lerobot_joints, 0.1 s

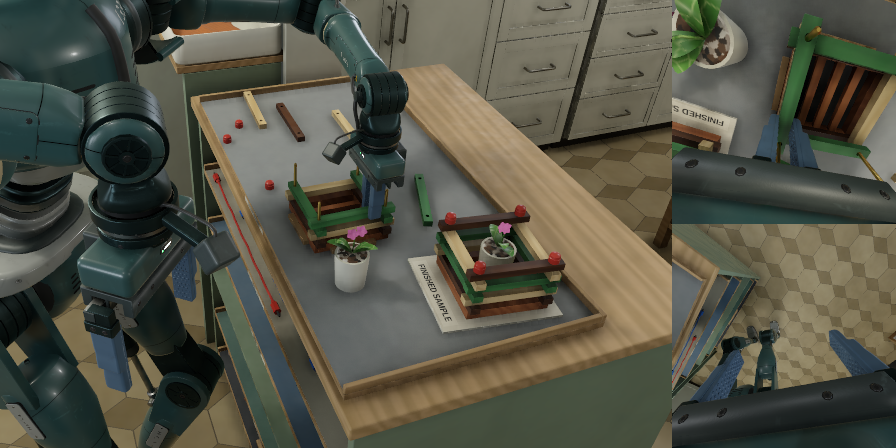R joints -14 129 20 117 -54 76 -145, 366 -311 290, 0 0 -100, 0 -100 0, 110. L joints 72 52 -83 107 -102 86 94, 437 232 78, 0 0 -100, -65 76 0, 15. Torso joints 435. Base. Camera 651 -709 781, -22 76 -61, 95 31 5
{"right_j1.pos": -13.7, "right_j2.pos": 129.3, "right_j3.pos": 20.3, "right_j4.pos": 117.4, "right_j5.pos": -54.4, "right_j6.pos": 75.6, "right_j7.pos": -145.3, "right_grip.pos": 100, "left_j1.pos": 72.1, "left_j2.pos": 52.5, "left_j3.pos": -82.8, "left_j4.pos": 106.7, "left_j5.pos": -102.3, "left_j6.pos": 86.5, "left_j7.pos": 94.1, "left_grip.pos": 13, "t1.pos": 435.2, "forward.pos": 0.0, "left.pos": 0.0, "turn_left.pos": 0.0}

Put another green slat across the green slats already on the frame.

{"right_j1.pos": -13.7, "right_j2.pos": 129.3, "right_j3.pos": 20.3, "right_j4.pos": 117.4, "right_j5.pos": -54.4, "right_j6.pos": 75.6, "right_j7.pos": -145.3, "right_grip.pos": 100, "left_j1.pos": 72.0, "left_j2.pos": 52.4, "left_j3.pos": -82.9, "left_j4.pos": 107.0, "left_j5.pos": -103.0, "left_j6.pos": 86.4, "left_j7.pos": 94.5, "left_grip.pos": 23, "t1.pos": 435.0, "forward.pos": -0.1, "left.pos": 0.0, "turn_left.pos": 0.0}
